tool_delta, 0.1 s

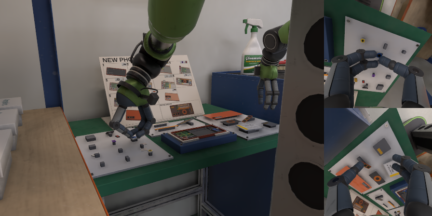R 375 184 844, 0 100 0, -5 0 -100, 65, tips 0 -42 146, 12 40 147, -12 40 147. L -80 216 585, -5 100 -3, -76 -6 -65, 2, tips 0 10 129, 12 -11 131, -12 -6 130. Base. Camera 271, 0 23 97, 100 2 0

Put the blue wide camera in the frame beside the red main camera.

R500500500500500500501t500500500i500500500m500500500 L514424496501501498498t500498498i500503498m500500500 B500500500
